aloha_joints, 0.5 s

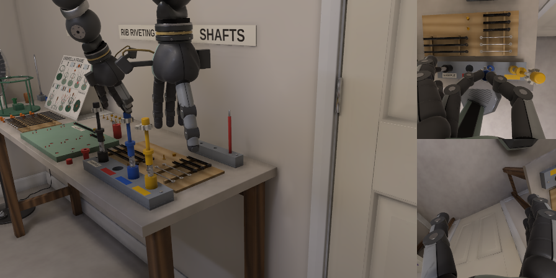R joints -39 134 22 112 -54 21 52, 482 -374 274, 0 0 -100, 0 100 0, 126, tips 0 -75 145, 23 74 147, 0 74 147, -23 74 147. L joints 115 -6 -119 116 -73 -2 -45, 438 17 232, 35 22 -91, 32 -94 -11, 2, tips 0 8 143, 23 -84 142, 0 -11 148, -23 -85 142. Torso joints 834. Base. Camera 325 -989 465, 30 90 -32, 94 -33 -4
[2.015, -0.110, -2.073, 2.027, -1.266, -0.034, -0.777, 0.01, 0.000, 0.008, 0.143, 0.023, -0.084, 0.142, 0.000, -0.011, 0.148, -0.023, -0.085, 0.142, -0.688, 2.332, 0.388, 1.949, -0.946, 0.363, 0.906, 1.00, 0.000, -0.075, 0.145, 0.023, 0.074, 0.147, 0.000, 0.074, 0.147, -0.023, 0.074, 0.147, 0.834, 0.000, 0.000, 0.000]

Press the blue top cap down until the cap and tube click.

[2.134, -0.025, -2.084, 2.138, -1.195, 0.022, -0.801, 0.13, 0.000, 0.025, 0.145, 0.023, -0.095, 0.134, 0.000, -0.021, 0.147, -0.023, -0.095, 0.135, -0.676, 2.328, 0.386, 1.960, -0.952, 0.362, 0.909, 1.00, 0.000, -0.075, 0.145, 0.023, 0.074, 0.147, 0.000, 0.074, 0.147, -0.023, 0.074, 0.147, 0.834, 0.000, 0.000, 0.000]
